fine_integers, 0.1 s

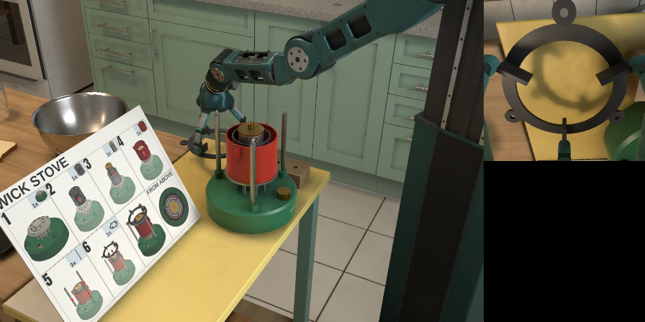R 146 -577 72, 0 0 -100, 18 98 0, 148, tips 0 -87 150, 75 43 150, -75 43 151. Base. Camera 903 501 817, -52 -67 -53, -78 62 -1
14603,-57730,7224,2861,31274,-74,14780,0,-8705,15032,7512,4337,15021,-7466,4311,15061,0,0,0

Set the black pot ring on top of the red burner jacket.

14607,-57755,9450,2859,31271,-67,14171,0,-6460,15576,4525,2560,15680,-4448,2558,15743,-3,2,-1
